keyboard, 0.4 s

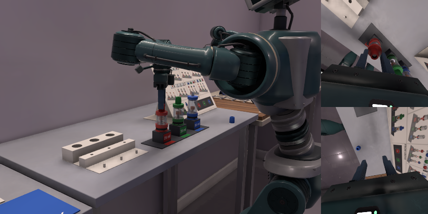R 265 204 1524, 0 100 0, -80 0 61, 46. L 6 259 1179, 0 100 0, 13 0 99, 36. Base. Camera 406, 0 22 98, 100 0 0

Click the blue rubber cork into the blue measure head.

R> d37 f67 s34 x6 L> a23 r38 s25
